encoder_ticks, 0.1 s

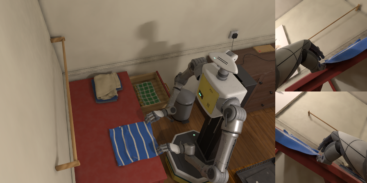R joints -4 34 -49 98 -102 -46 127, 490 -136 817, 85 13 -52, 51 8 86, 21, tips 15 31 134, 25 68 136, 7 69 135, -11 69 131. L joints 28 42 -97 96 -76 -86 129, 490 129 816, 87 -12 -47, -47 7 -88, 20, tips 16 -33 135, 25 -68 136, 6 -70 135, -11 -69 132. Torso joints 766. Base. Camera 876 829 2328, -20 -65 -74, -96 29 0
2003,2439,1486,3159,892,1523,3492,21,15,31,134,25,68,136,7,69,135,-11,69,131,2366,2528,945,3136,1179,1064,3511,20,16,-33,135,25,-68,136,6,-70,135,-11,-69,132,766,0,0,2048

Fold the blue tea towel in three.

2003,2439,1484,3154,888,1519,3498,13,16,35,134,25,64,136,7,64,135,-11,65,131,2364,2528,944,3133,1176,1063,3515,12,16,-36,135,25,-64,136,6,-65,135,-11,-65,132,766,0,0,2048
